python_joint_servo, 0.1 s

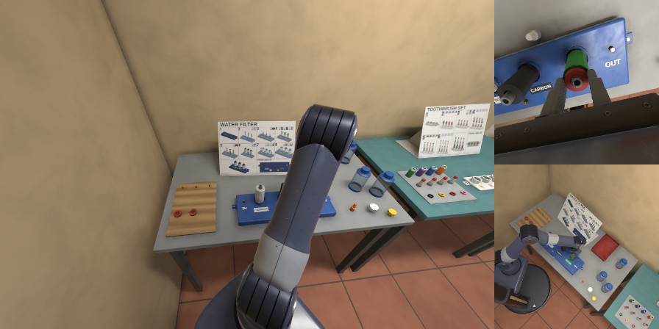R joints 67 43 75 0 63 -35, 254 -467 134, 0 1 -100, -54 -84 -1, 34. Torso joints 527. Base. Camera 6 99 731, 58 -46 -67, -63 -78 0
arm.servo_j([1.177, 0.746, 1.312, 0.001, 1.095, -0.609])
arm.gripper.move(0.034)
torso.move(0.527)
base.move(0.000, 0.000, 0.000)

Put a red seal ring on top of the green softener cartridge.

arm.servo_j([1.177, 0.748, 1.309, 0.001, 1.095, -0.610])
arm.gripper.move(0.046)
